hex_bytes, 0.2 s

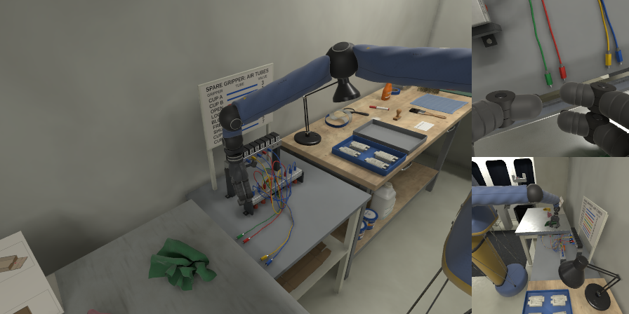R -28 757 847, 7 99 -15, 34 -17 -93, 15, tips 0 -19 158, 15 18 160, -15 18 160. Base. Camera 941, -4 54 84, 100 7 0

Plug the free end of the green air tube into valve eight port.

75F84AA997C9854611E72800800800800800800800800800800800800
